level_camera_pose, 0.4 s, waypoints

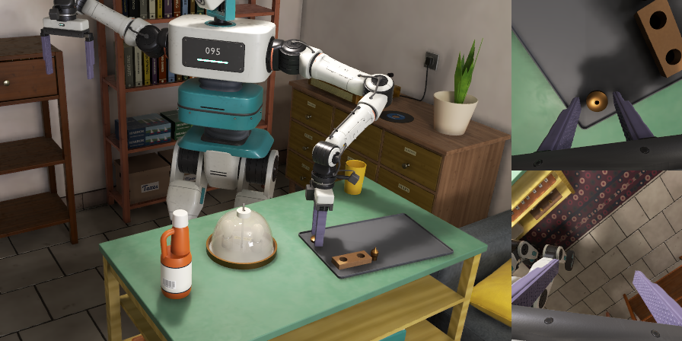R -554 540 1846, 0 100 0, -97 0 23, 128. L 225 895 1516, 0 100 0, 3 0 -100, 56. Base. Camera 914, 2 42 91, 100 -5 0
R361635711500600500403500523128 L556724629500600500503500400056 B500500500

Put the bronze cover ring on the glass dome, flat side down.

L556724629500600500503500400031
